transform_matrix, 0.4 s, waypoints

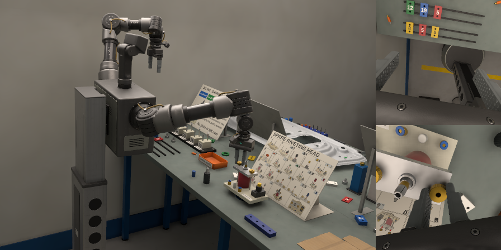R 539 -293 146, 0 0 -100, -56 83 0, 23. L 389 420 462, 0 0 -100, 0 -100 0, 110. Base. Camera -649 -1840 961, 47 82 -32, 88 -47 7
right matrix: -0.829 -0.559 0.002 0.539 -0.559 0.829 0.000 -0.293 -0.002 -0.001 -1.000 0.146; gripper: 0.023
left matrix: 1.000 0.001 0.002 0.389 0.001 -1.000 -0.002 0.420 0.002 0.002 -1.000 0.462; gripper: 0.110
base: 0.000 0.000 0.000

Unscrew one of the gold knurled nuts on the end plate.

right matrix: -0.029 -1.000 0.001 0.539 -1.000 0.029 0.002 -0.293 -0.002 -0.001 -1.000 0.146; gripper: 0.018
left matrix: 1.000 0.001 0.002 0.389 0.001 -1.000 -0.001 0.419 0.002 0.001 -1.000 0.462
